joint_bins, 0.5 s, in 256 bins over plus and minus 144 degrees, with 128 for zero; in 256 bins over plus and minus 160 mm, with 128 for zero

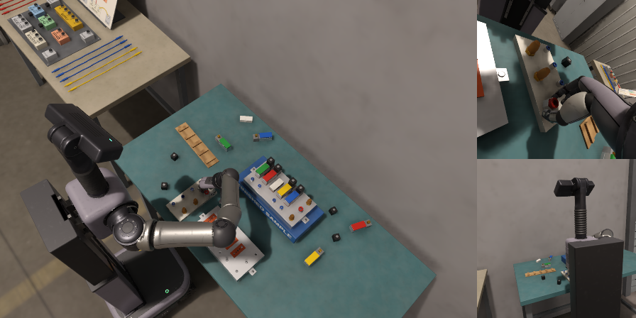R joints 96 42 62 98 -47 -59 -92, 407 -59 882, 1 0 -100, -59 80 0, 14, tips 13 20 104, 13 58 106, 6 36 63, -8 34 56. Torso joints 800. Base. Camera 65 -663 2323, 33 39 -86, 81 -59 4

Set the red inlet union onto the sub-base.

128 128 128 128 128 128 128 0 128 132 127 129 123 126 128 128 127 128 128 127 128 128 128 128
